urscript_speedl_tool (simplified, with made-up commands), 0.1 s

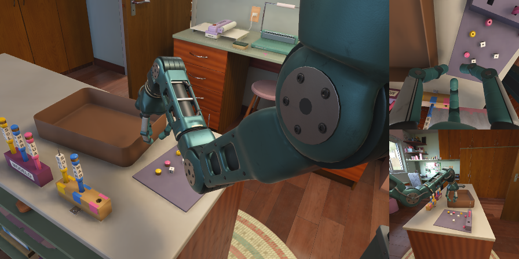R -92 497 692, -1 100 0, 63 0 -77, 28, tips 0 -22 152, 19 11 152, -20 11 152. Base. Camera 614, 3 56 83, 100 -6 0

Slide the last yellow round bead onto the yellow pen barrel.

speedl(in_tool([0.195, 0.011, 0.132, 0.01, 0.00, 0.51]), a=5)
rq_move(206)
set_thumb([0.000, 0.000, 0.000])
set_index([0.000, 0.000, 0.000])
set_middle([0.000, 0.000, 0.000])
set_base([0.000, 0.000, 0.00])
